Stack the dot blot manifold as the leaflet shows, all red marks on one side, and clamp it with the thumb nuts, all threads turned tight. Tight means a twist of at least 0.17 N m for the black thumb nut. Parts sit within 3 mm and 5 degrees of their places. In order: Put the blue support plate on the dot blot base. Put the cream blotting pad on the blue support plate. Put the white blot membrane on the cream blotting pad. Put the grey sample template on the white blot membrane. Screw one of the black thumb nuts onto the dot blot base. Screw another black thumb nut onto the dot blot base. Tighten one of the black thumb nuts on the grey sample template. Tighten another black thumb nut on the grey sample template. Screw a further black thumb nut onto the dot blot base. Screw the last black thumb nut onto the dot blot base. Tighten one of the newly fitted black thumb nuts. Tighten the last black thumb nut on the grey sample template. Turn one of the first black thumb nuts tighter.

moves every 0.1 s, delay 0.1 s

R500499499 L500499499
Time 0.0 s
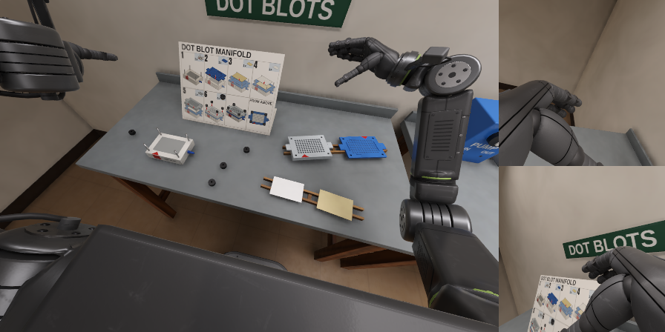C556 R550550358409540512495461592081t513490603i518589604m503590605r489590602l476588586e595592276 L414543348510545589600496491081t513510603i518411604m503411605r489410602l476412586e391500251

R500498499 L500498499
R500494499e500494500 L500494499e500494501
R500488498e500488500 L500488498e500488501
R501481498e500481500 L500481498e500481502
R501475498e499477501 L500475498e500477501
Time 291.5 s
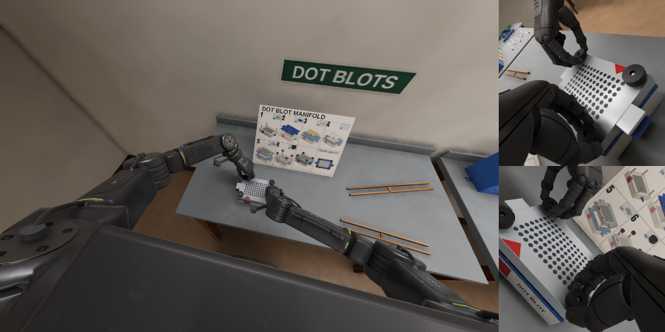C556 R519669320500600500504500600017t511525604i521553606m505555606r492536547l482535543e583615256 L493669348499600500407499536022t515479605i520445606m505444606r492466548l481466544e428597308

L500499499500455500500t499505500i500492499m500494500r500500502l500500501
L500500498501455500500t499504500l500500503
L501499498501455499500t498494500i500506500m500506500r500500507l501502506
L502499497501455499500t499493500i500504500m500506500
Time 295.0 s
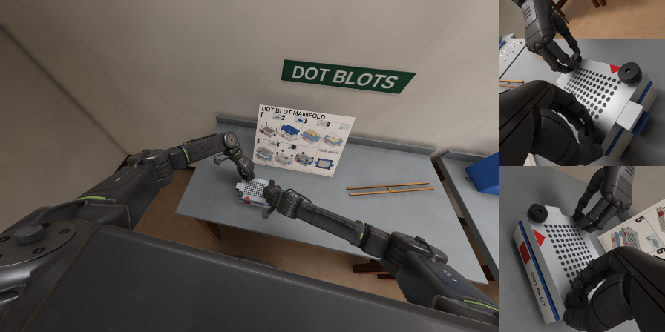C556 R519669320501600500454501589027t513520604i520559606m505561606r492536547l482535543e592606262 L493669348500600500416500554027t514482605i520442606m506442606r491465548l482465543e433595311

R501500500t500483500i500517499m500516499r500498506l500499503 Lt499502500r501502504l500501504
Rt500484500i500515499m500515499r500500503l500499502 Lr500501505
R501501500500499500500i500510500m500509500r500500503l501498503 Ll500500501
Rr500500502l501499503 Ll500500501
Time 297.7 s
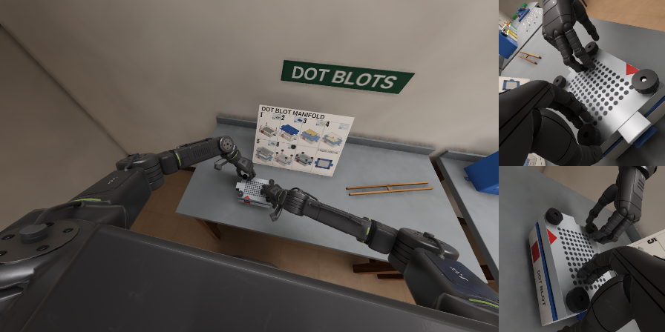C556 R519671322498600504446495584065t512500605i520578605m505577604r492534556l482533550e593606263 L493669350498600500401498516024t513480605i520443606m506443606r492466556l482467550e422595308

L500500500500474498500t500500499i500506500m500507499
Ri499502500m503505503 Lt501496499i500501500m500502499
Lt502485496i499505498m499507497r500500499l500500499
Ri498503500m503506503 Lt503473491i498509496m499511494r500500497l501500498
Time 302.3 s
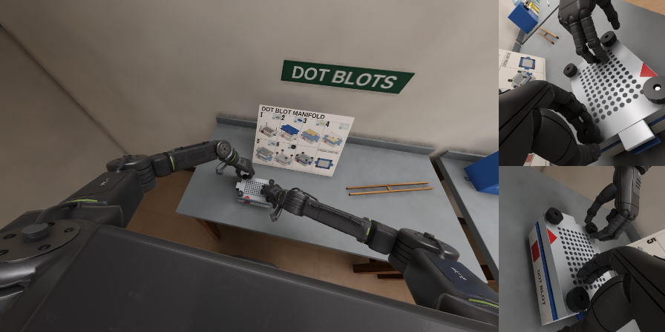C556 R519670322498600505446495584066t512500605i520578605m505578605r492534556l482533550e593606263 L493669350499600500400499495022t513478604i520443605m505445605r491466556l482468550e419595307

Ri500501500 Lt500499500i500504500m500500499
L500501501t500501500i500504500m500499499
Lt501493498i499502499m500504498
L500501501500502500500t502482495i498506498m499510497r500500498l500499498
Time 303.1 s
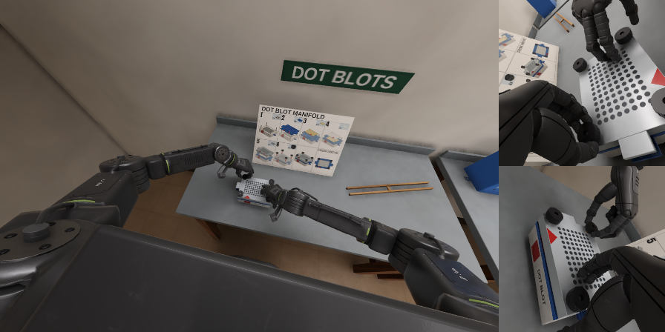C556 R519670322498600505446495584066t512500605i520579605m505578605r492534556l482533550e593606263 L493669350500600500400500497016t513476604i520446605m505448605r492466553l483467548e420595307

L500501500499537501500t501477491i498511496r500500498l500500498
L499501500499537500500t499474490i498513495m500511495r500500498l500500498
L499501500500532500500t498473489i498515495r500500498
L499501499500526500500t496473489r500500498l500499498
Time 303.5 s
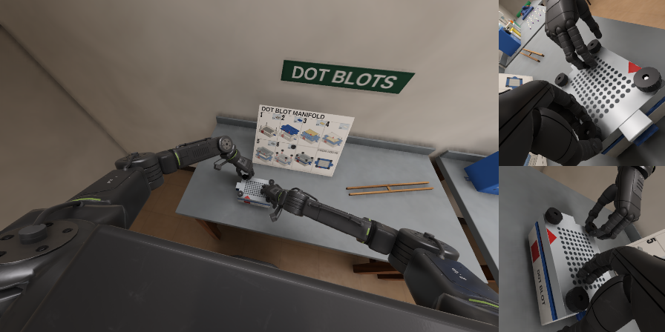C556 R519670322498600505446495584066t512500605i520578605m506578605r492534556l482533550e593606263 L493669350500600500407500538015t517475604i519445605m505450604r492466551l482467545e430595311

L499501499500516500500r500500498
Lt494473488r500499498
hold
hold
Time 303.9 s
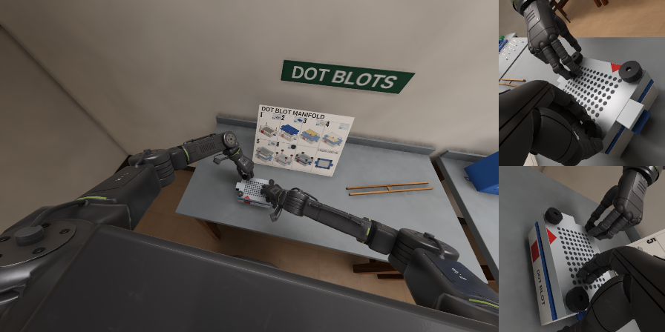C556 R519670322498600505446495584066t512500605i520578605m506577605r492534556l482533550e593606263 L493669350501600500416500554015t518475604i519445605m505450604r492466549l482466544e434595312

Rm501513502 L498500499t495480492i499512496m500507496l500499499
L498500499500499501500t498493498i500504499m500503499l500499500
Lt500501500i500499500m500499500l500500501
Lt500501500i500499500l500501501
L498500500500499500500t499501500i500498500m500498500l500501500
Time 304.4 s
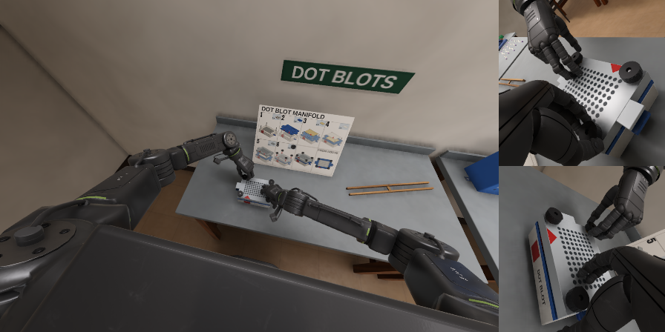C556 R519670322498600504446495584066t512500605i520578605m505578605r492534556l482533550e593606263 L493669350500600500415500553019t518478604i519443605m505449605r492465548l482466544e434595312

Lt499502500i500498500m500497500
Lt498504500i500495500m501492500r500500501l500500501
Lt496504500i500497500m501490500r500500503l501501502
Li501499500m501491500r500501503l501501504
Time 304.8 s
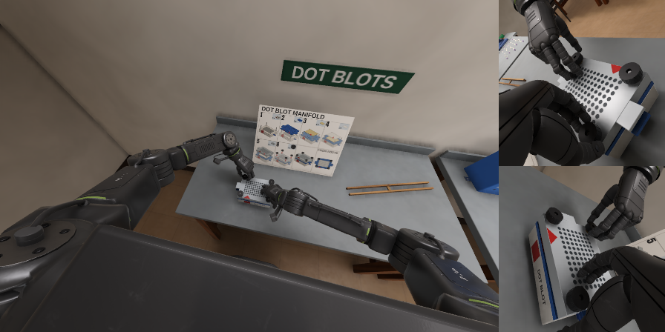C556 R519670322498600505446495584066t512500605i520578605m505578605r492534556l482533550e593606263 L493669350500600500415500553027t516481604i519439605m505442605r492466549l482467545e433595312

L499501501499499500500t497501500m500497500r500501505
L499502501499494500500t498500500l500500503
L499502500500486500500r500499503l500500502e485499497
Ri500501500 L498502500500472500500r500500502
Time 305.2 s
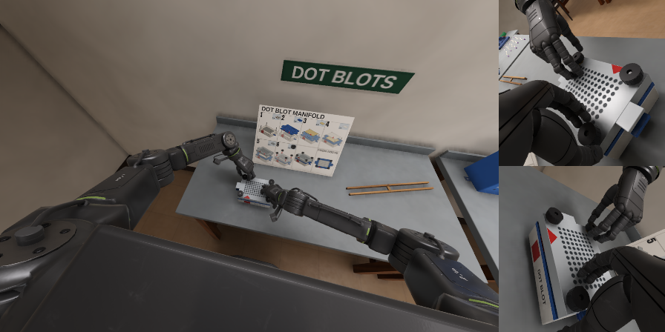C556 R519670322498600504446495584066t512500605i520578605m505578605r492534556l482533550e593606263 L493669350500600500412500547030t513482604i520440605m505439605r492466554l482467549e432595312

L498502500500459500500t499497500i500503500m500502501l500500501
Rm502511502 L498501501500450500500t499495500i500505500m500504501
L499501501500450500500i500505500m500504500
Ri500499500 L500500501500464499500t500496500i500506500m500506500
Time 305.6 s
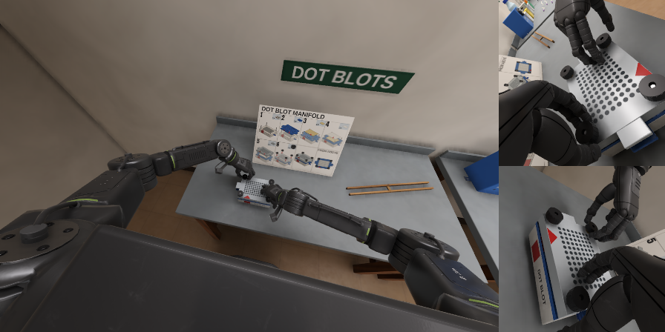C556 R519670322498600504446495584067t512500605i520579605m505578604r492534556l482533550e593606263 L492669350498600500400498497022t512478604i520444606m505442605r492467555l482467550e420595308

Rm502511503 Lt500496500i500501500m500506500
Lt500501500m500503500
L500500501500499499500t502489497i499506498m500504498r500500499
Lt503478492i498512496m499509495r500500498l501500498
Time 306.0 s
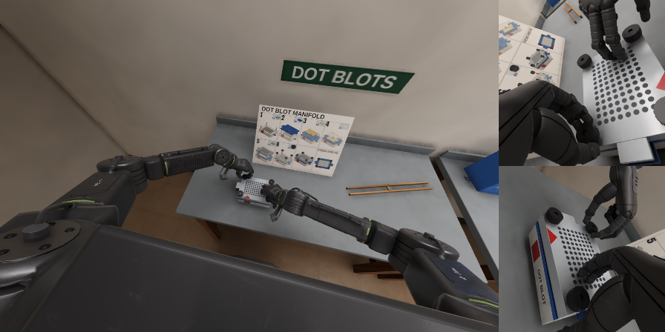C556 R519670322498600504446495584066t512500605i520578605m505578605r492534556l482533550e593606263 L493669350499600500402499481020t512478604i520446605m505445606r492467555l482467550e417594306

L499501501500501500500t503478492r500500497
L500500501500508500500t502478493i498511497m500510496
L500500502500518500500t502479492m500510496r500500498l501500498
L500500502500528500500t502478492i498512496r500500498
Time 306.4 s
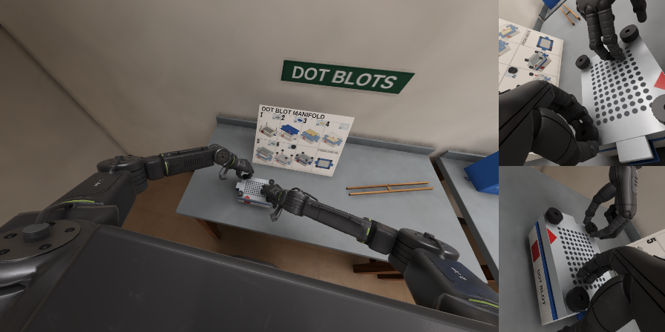C556 R519670322498600505446495584066t512500605i520578605m505578605r492534556l482533550e593606263 L493669350499600500401499489017t513475604i520446606m505446605r492467552l483467547e418595307

L500500501499535500500r500500498l500500498
L500500501499539500500t499476490i499514495m500510495r500500498l500500498
L500500501499540499500t498473489i498516494m500511495r500500498
L500500500500535499500t496471487i498518493m500511495r500500498l500499498
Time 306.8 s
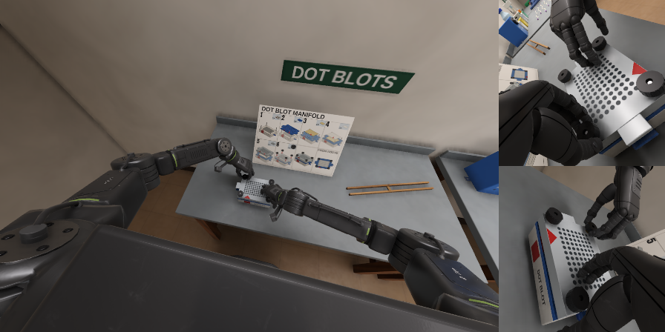C556 R519670322498600505446495584066t512500605i520578605m505577605r492534556l482533550e593606263 L493669350500600500405500531016t517475604i520446606m505449604r492467550l483467545e427595310

L499500499500528500500m500509496
L499500498500517500500t495471487r499499499e516495508
L499500498500509501500t494471487m500507496l500499499
hold
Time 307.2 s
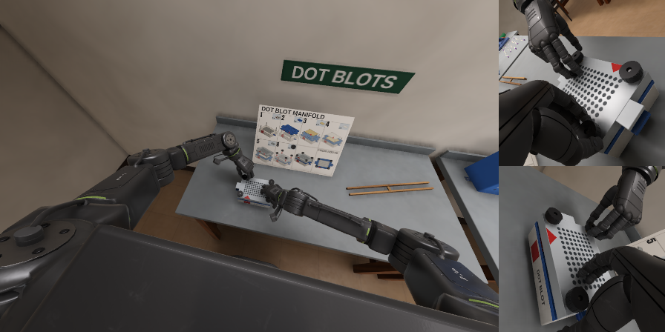C556 R519670322498600505446495584066t512500605i520578605m506577605r492534556l482533550e593606262 L493669350500600500415500553015t518475604i519445606m504450604r492466548l482466544e434594312

Rm501513502 Lt493471486r500499499
hold
Lt498478491i499514495m500505497
Rm501513502 L498500499500499500500t498492498i500505499m500502499
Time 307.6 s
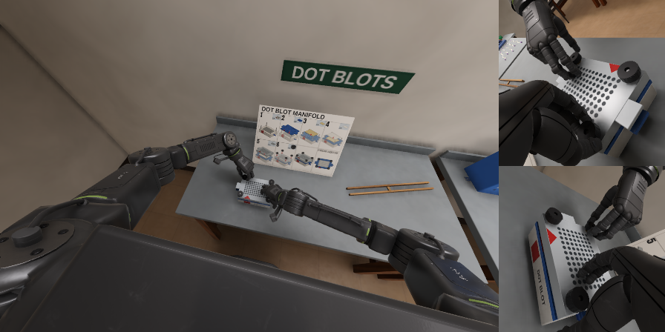C556 R519671322498600504446495584066t512500605i520578605m505578605r492534556l482533550e593606262 L493669350500600500416500554015t517475604i519445606m504450604r492465548l482466543e434594313

Lt501501500i500499500m501500500r500501501
L498499499t500501500m500499500
L498500499500499500500t500501500i500498500m500498500
Lt500501500i500498500m500498500
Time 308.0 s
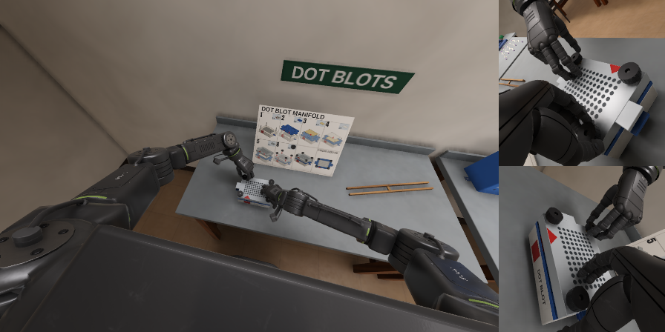C556 R519671322498600504446495584066t512500605i520578605m505578605r492534556l482533550e593606263 L493669350500600500415500553020t518478605i519444606m504448605r492466548l482466543e433594313

Lt499504500i500495500m500494500r500500501l500500501
L499501501t497504500i500496500m501493500r500500502l500502502
Lt496503500m501492500r500499504l500501504
Li501500500m501497501r500500503
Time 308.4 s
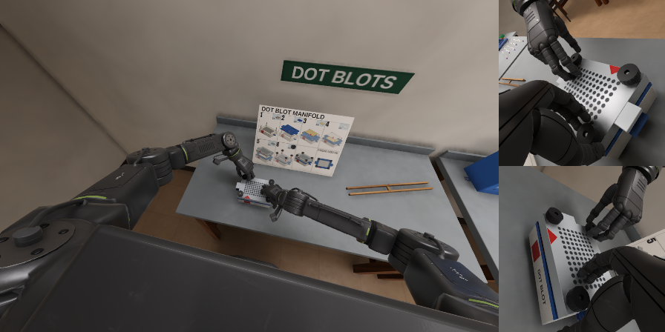C556 R519671322498600504446495584066t512500605i520578605m505578605r492534556l482533550e593606263 L493669350500600500415500552029t515482605i519439606m505440605r492466550l482467545e433594313

L500500501500499500500t498500500r500501503l500500502
L500501501499494500500r500501502l500500501
L499501502499486500500l500500501
L499502502500473500500t499500500r500500502l500500501
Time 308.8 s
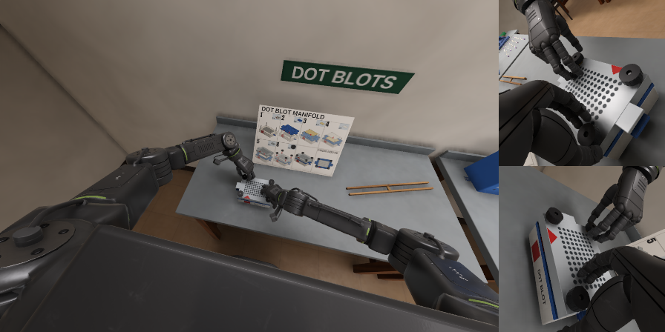C556 R519671322498600504446495584066t512500605i520578605m505578605r492534556l482533550e593606263 L493669350500600500412500547030t513482605i520440606m505440606r492467553l482467547e432594312

L499502502500460500500t499497500i500505500m500503500r500499502l501500503
Ri500501500m501511502 L499501501500452500500t499495500i500507500m500506500
L499501500500451500500t500495500i500507500
L499500500500465499500t500495500i500507500m500506500
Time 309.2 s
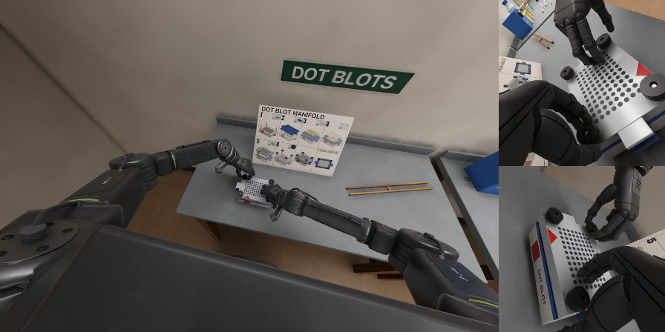C556 R519671322498600504446495584066t512500605i520579605m505578604r492534556l482533550e593606263 L493669350498600500400498498021t512478605i520445606m505444606r492466555l482467550e420595308

Rm502511503 L500500500t501500500i500502499m500506500
L500500501500494499500t501490497i499507497m500506497r500500499l500500499e496497501
Ri500500501 Lt503480493i498511496m500510495r500500497l500500498
Ri500499500 Lt503478493
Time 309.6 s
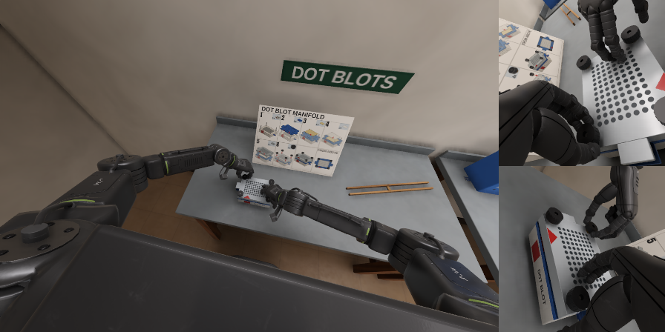C556 R519670322498600504446495584067t512500605i520579605m505578605r492534556l482533550e593606263 L493669350499600500402499482017t512477604i521448605m505446605r492466554l482467549e417593307

Ri500499500 L499500502500501500500i498511497m499510496l500500498
L499500502500508500500t502479493r500500498l501500498
L499500501500517500500r500500498
L499501501499528500500t502478492i497512496m500511495r500500498l500500498
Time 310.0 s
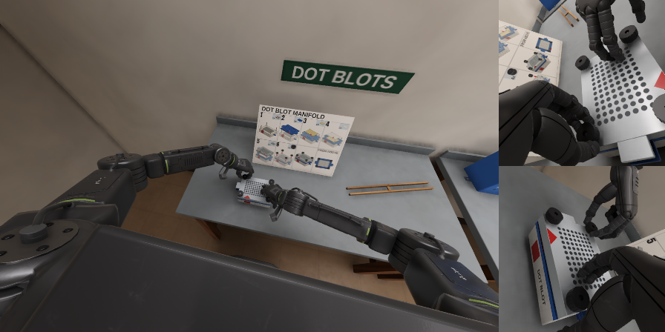C556 R519670322498600505446495584066t512500605i520579605m505578605r492534556l482533550e593606263 L493669350499600500401499490016t513476604i521448606m504446605r492466552l483467547e418594308

L500501501499535499500r500500498l500500498
L500501501499538499500t500480493i498512496m500510496r500500498
L500500501500538499500t498480493m500509496r500500498l500500498
L499500501500534500500t496477491i498514495m500509496
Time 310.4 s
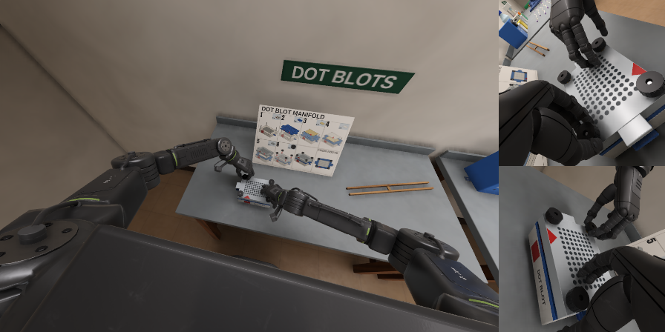C556 R519670322498600505446495584066t512500605i520579605m505578605r492534556l482533550e593606263 L493669350500600500405500531015t519476604i520447606m504449605r492466549l482467545e427595311

L499500500500527500500t494475489i497515494m500509495r499499498
L499500500500517500500t492472488i497517493m500510495l500499499
hold
Lt489474489i498518493r500499499
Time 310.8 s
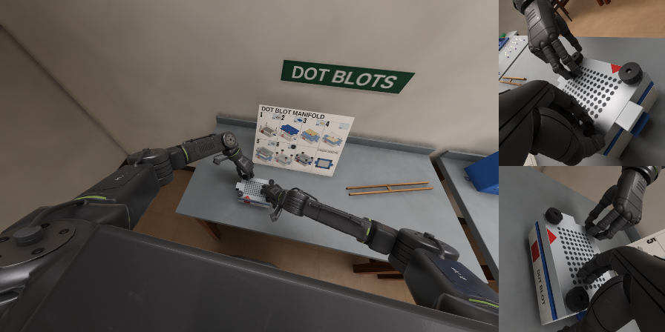C556 R519670322498600505446495584066t512500605i520579605m505578605r492534556l482533550e593606263 L493669350500600500415500553013t521475604i519447606m504450604r491466548l482466543e434595313

Lt489473488m501508496l500499499
Lt488473488r500499499
Rm501512502 Lt492479492i499513496m501506497r500499500
L499500501500500500500t496493498i500505499m500502499r500500501
L499499501500499500500t500501500i500499500m499500500r500501500l500501501
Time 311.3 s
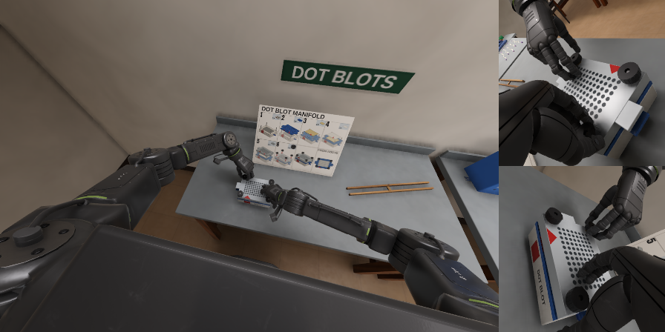C556 R519670322498600505446495584066t512500605i520579605m505578605r492534556l482533550e593606263 L493669350500600500415500553014t521475604i520446606m504450605r492465547l482465543e434594313

Lt500501500i499499500m499499500
Lt499502500i499498500m500498500
Lt499502500i500498500m500498500
Lt498505500i500494499m500494500r500500501l501500501
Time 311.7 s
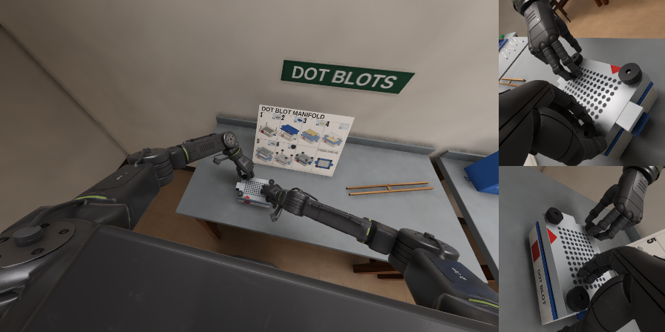C556 R519670322498600505446495584066t512500605i520579605m505578605r492534556l482533550e593606263 L493669350500600500415500553019t522478604i519444606m504447605r492466547l481466543e433594313

Lt494505500m501492500r500499504l500500502
L499501501t493503500i500497499r500501504l500501503
Lt494501500m501497500l501502503
L499501501500499500500r500502503l501501504
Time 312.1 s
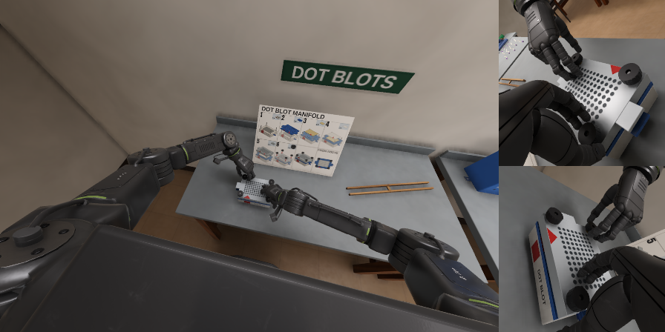C556 R519670322498600504446495584066t512500605i520579605m505578605r492534556l482533550e593606263 L493669350500600500415500553029t515482604i519440605m505440605r492466551l482467546e433594313

L499501501500494500500t498500500m501500500
L499502501500486500500r500500502
L499502501500472500500l500500501e474499493
L499502501500460500500t499498500i500502500m500502500r500499502l500500501
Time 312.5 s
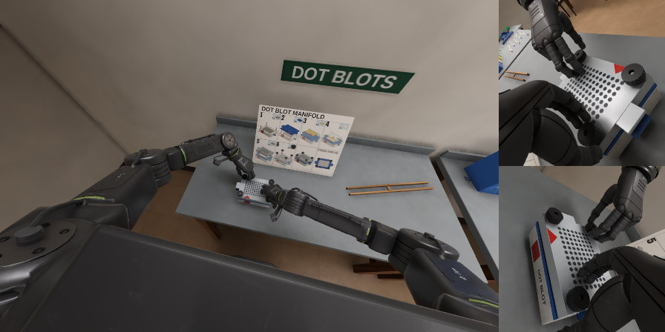C556 R519670322498600504446495584066t512500605i520579605m505578605r492534556l482533550e593606263 L493669350499600500408499540029t513482604i519440605m505440605r492467554l482467549e429595311

L499501501500451500500t499496500i500504500m500504500
L499501500500451500500t500496500
L500500500500465499500t500496500i500504500m500504500
Ri500499500 L500499500500482498500t500496500i500502500m500504500
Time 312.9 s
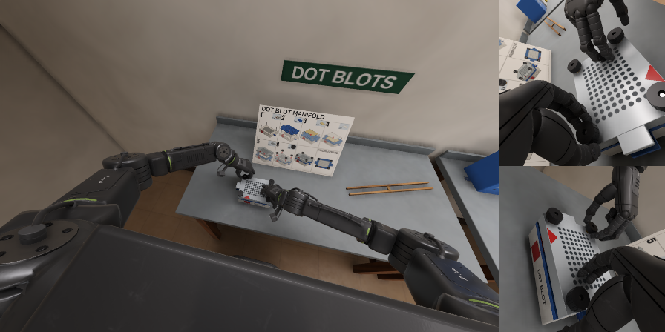C556 R519671322498600504446495584066t512500605i520579605m505578605r492534556l482533550e593606263 L493669350498600500401498487022t513478604i520444605m505444605r492466555l482467550e418593308

Rm502511503 L500500501i500499500m500505500
Lt501495499i500502499m500502499
Lt502484495i499508498m499506497r500500498l500500498
L499501501500501500500t503475490i499512496m499511494l501500498
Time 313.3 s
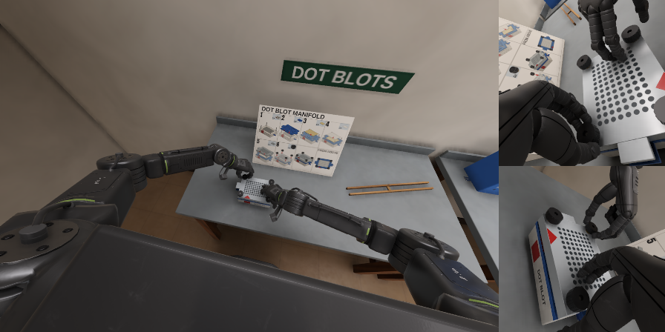C556 R519670322498600505446495584066t512500605i520578605m505578605r492534556l482533550e593606263 L493669350500600500402500482019t513477604i520445605m505445605r492466555l482467550e417593307

L500500501500508500500t503476491i499511497m499511495r500500497
Ri500501500 L500500501500517500500i499512497m500511496l501499498
L500500501500528500500t502481494i498510498m500509497r500500498
L500500501499535500500i498510497r500500498l500500498
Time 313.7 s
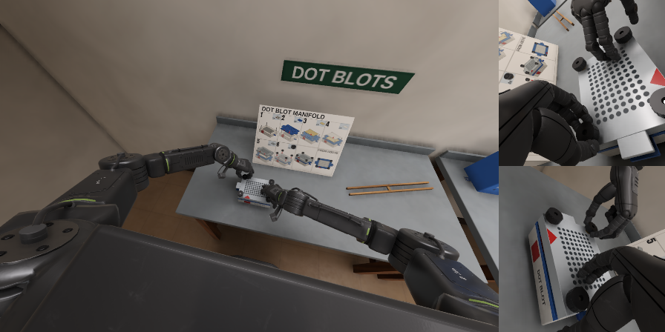C556 R519670322498600505446495584066t512500605i520579605m505578605r492534556l482533550e593606263 L493669350500600500400500498016t515475604i520446605m504447605r492466552l483467547e420594308

Rm502512502 L500501501499538500500m500508497r500500498l500500498
L500501500499538500500t497481493r500500498
L500500500500534500500t496479491i499511496m501509496r500500498l500500498
L500500500500527500500t494476490i499512496m501509496r500499498
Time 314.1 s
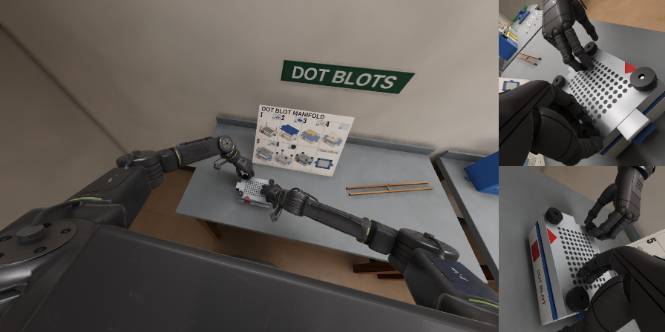C556 R519670322498600505446495584066t512500605i520579605m505578605r492534556l482533550e593606263 L493669350500600500409500541015t519474604i519446605m504448604r492466549l482467545e430595312

L500500501500517500500t494474488i499514495m501510495l500499498
Lt491474489
Lm500509496r499499499
Lt488474488m500508496l500499499
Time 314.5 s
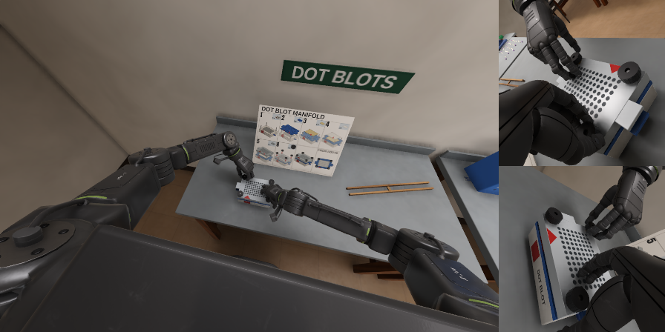C556 R519670322498600504446495584066t512500605i520579605m506578605r492534556l482533550e593606263 L493669350500600500416500554014t521474604i520446605m505449604r492465548l482466543e434594313

hold
Lt493480492i498510497m500506498
L499500500500500500500t496493498i499504499m500502499
L499499500500499500500t500501500i500499500m500499500l500501501
Rm501512502 L499499500500498500500t500501500i501499500
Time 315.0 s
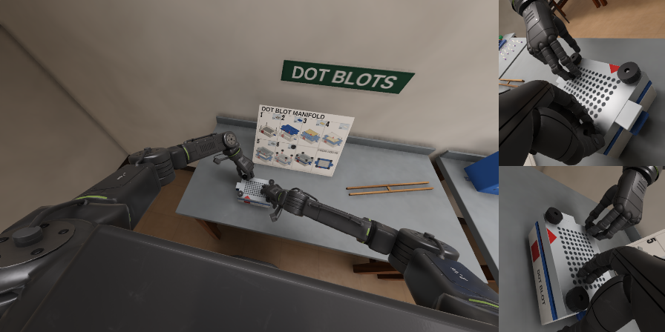C556 R519671322498600504446495584066t512500605i520579605m506578605r492534556l482533550e593606263 L493669350500600500416500554015t521475604i519446605m504449604r491465547l482465542e434594313

Lt500501500i501498500m500498500
Lt500502500i500497500m500498500
Ri500499500 Lt498505500i500495500m500495500r500500501l501500501
Rm501511503 Lt494505500i500497500m501493500
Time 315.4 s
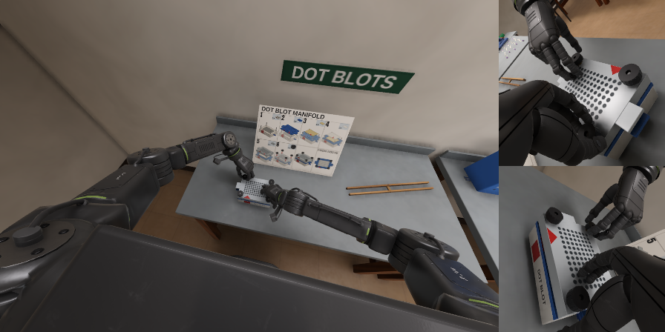C556 R519671322498600504446495584067t512500605i520579605m505579604r492534556l482533550e593606263 L493669350500600500415500552020t522477604i520443605m505446604r491465547l481466543e433594313

Lt493504500i500498500m501495500r500501505l501501504
Lt494501500r500501503
L499501501500499500500t496500500m500499501
L499502501500494500500r500500502
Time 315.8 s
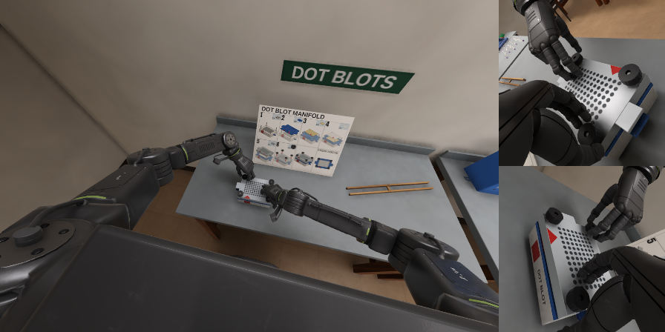C556 R519671322498600505446495584066t512500605i520579605m505578605r492534556l482533550e593606263 L493669350500600500415500552029t515481604i520440605m505440605r491466551l482467547e433594313

L499502501500486500500l500500501e486499497
L499502501500472500500
L499502501500460500500t499498500i500503500m500503500r500500503l500500503
L499502501500452500500t499496500i500505500m500505500
